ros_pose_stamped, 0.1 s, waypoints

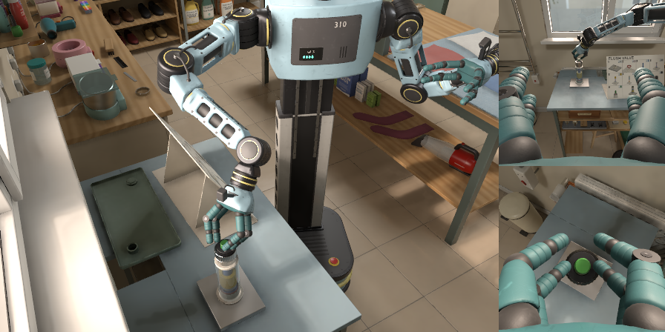R 623 -329 246, 54 -40 -74, -59 -81 1, 27, tips 19 -22 131, 19 21 131, -19 22 131, -19 -22 131. L 331 273 450, 40 -92 -7, -92 -40 -2, 112, tips 19 66 131, 19 -66 131, -19 -66 131, -19 66 131. Base. Camera 1267 -291 1015, -76 4 -65, 8 100 -3
right_pose: {position: {x: 0.6234, y: -0.3288, z: 0.2460}, orientation: {x: 0.887, y: -0.290, z: 0.340, w: 0.114}}
right_gripper: {position: 0.0266}
right_thumb: {thumb_x: 0.0187, thumb_y: -0.0221, thumb_z: 0.1306}
right_index: {index_x: 0.0186, index_y: 0.0207, index_z: 0.1310}
right_middle: {middle_x: -0.0186, middle_y: 0.0219, middle_z: 0.1310}
right_ring: {ring_x: -0.0186, ring_y: -0.0217, ring_z: 0.1309}
left_pose: {position: {x: 0.3312, y: 0.2725, z: 0.4497}, orientation: {x: 0.608, y: -0.407, z: 0.573, w: 0.369}}
left_gripper: {position: 0.1117}
left_thumb: {thumb_x: 0.0186, thumb_y: 0.0661, thumb_z: 0.1310}
left_index: {index_x: 0.0186, index_y: -0.0662, index_z: 0.1310}
left_middle: {middle_x: -0.0186, middle_y: -0.0662, middle_z: 0.1310}
left_ring: {ring_x: -0.0186, ring_y: 0.0662, ring_z: 0.1310}
base: {forward: 0.0000, left: 0.0000, turn_left: 0.000}

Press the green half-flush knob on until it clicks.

right_pose: {position: {x: 0.6232, y: -0.3286, z: 0.2566}, orientation: {x: 0.887, y: -0.290, z: 0.340, w: 0.114}}
right_gripper: {position: 0.0286}
right_thumb: {thumb_x: 0.0187, thumb_y: -0.0229, thumb_z: 0.1308}
right_index: {index_x: 0.0186, index_y: 0.0223, index_z: 0.1313}
right_middle: {middle_x: -0.0186, middle_y: 0.0232, middle_z: 0.1313}
right_ring: {ring_x: -0.0186, ring_y: -0.0228, ring_z: 0.1311}
left_pose: {position: {x: 0.3310, y: 0.2719, z: 0.4499}, orientation: {x: 0.608, y: -0.407, z: 0.573, w: 0.369}}
base: {forward: -0.0002, left: -0.0001, turn_left: 0.001}
